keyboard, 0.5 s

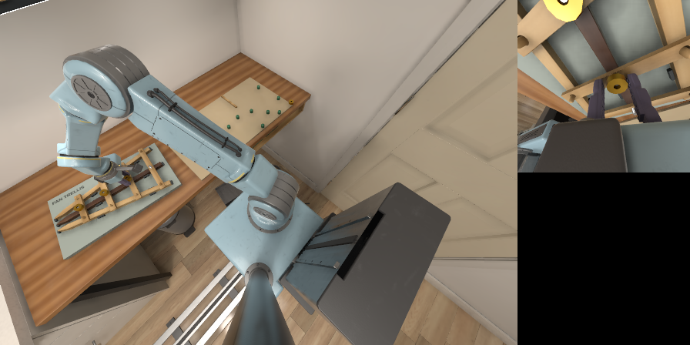R -507 612 257, -1 100 0, -38 0 92, 31. Base. Camera 1546, 0 90 44, 100 0 0

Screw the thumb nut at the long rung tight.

> d9 w13 i1 q60
